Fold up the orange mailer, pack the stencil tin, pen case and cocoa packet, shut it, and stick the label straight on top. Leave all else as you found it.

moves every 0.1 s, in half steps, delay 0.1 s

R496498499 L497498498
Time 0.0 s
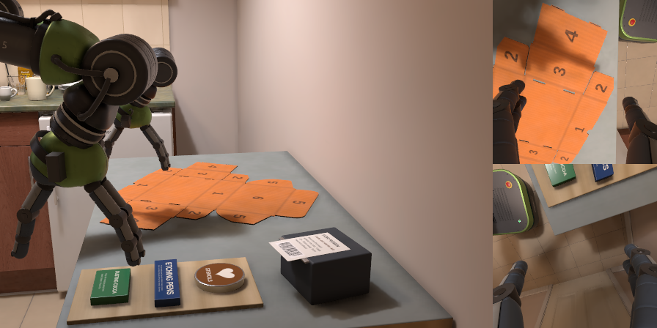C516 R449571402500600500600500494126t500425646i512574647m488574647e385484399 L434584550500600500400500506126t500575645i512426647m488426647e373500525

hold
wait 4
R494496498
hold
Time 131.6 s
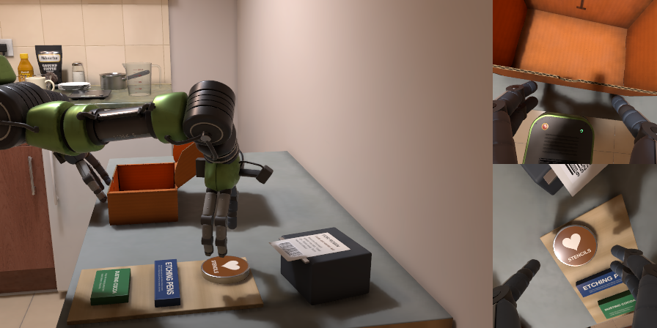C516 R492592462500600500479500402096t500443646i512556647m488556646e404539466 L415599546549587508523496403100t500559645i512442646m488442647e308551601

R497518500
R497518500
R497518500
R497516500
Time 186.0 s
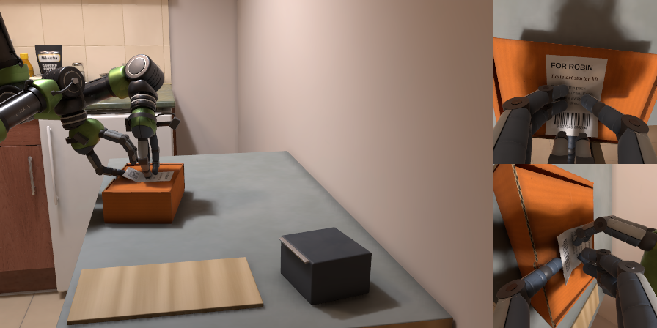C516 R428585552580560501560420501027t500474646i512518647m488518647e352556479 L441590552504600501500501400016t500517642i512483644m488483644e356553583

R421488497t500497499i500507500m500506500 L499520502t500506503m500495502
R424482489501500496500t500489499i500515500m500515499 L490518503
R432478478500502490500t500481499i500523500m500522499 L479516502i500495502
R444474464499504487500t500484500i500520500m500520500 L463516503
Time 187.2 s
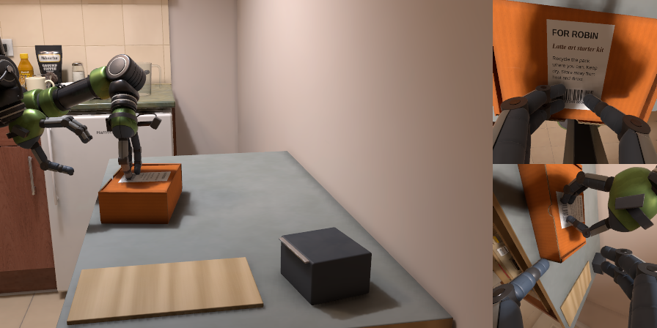C516 R404573532587549501549413500069t500456646i512543647m488543647e346551449 L430589553504600501500501400026t500522645i512479646m488478646e346555585

R489488475 L492414524t500515501i500485501m500486501
L491416550496500495500t500520500i500480500m500481500
L489430576490502490500m500484500
L488446595486502485500
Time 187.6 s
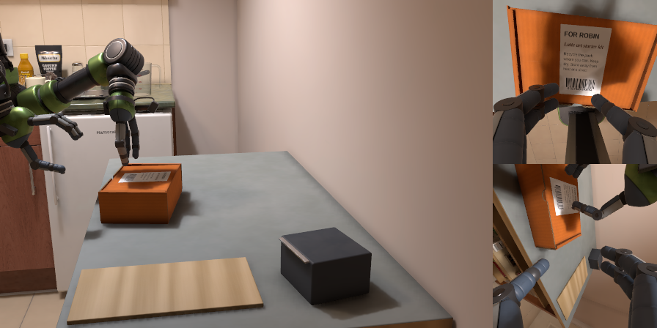C516 R403571527588547500547412500069t500456646i512543647m488543647e346550445 L429577557506600500500500400056t500538646i512464647m488464647e347555586

L486454604486502482500t500504500m500495500
L484458607484502474500i500498500
L484460607485502467500
L484460607485504459500
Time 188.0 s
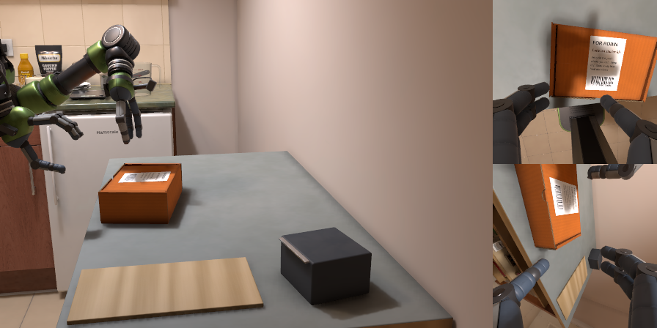C516 R403571528588547500547412500069t500456646i512543647m488543647e346550445 L428569574518598490498490400069t500544646i512458646m488458647e341556588

L483462601489504457500
L487474572494502468500
L492486539
L498494513500500493500
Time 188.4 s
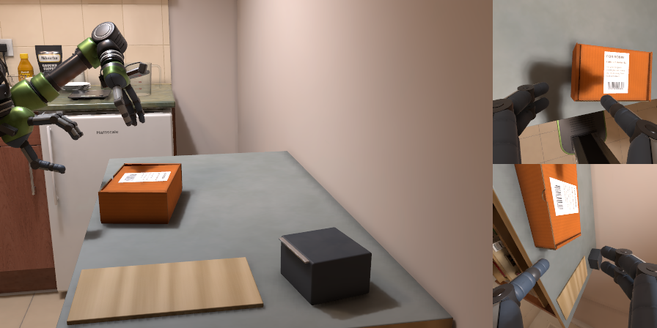C516 R403571528588547500547412500069t500456646i512543647m488543647e346550445 L426564589538591483494484401069t500544646i512457647m488457647e335556588

L499498502
hold
hold
hold
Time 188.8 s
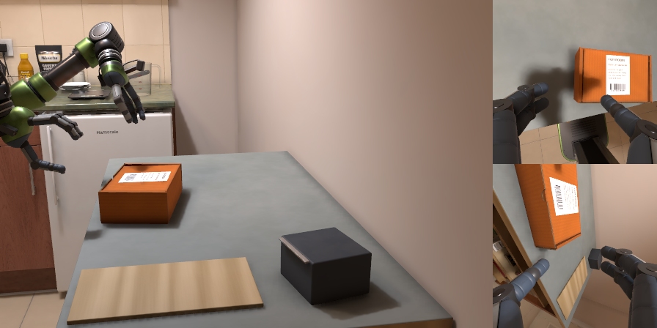C516 R403571528588547500547412500069t500456646i512543647m488543647e346550445 L426564590539590483493485401069t500544646i512457647m488457647e335556588

hold
hold
hold
hold
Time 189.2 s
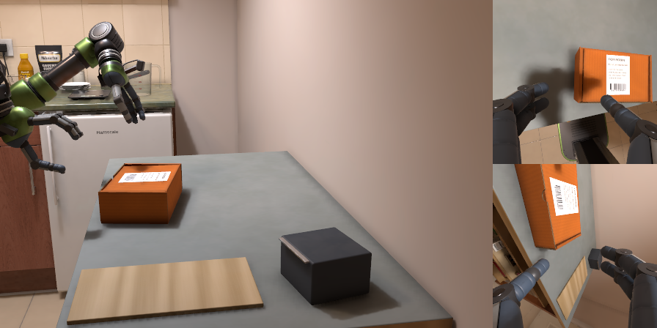C516 R403571528588547500547412500069t500456646i512543647m488543647e346550445 L426564590539591484494485401069t500544646i512457647m488457647e335556588

hold
hold
hold
hold
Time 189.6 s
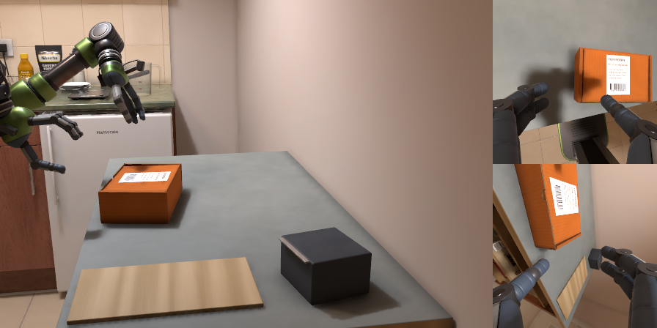C516 R403571528588547500547412500069t500456646i512543647m488543647e346550445 L426564590539591484494485401069t500544646i512457647m488457647e335556588

done
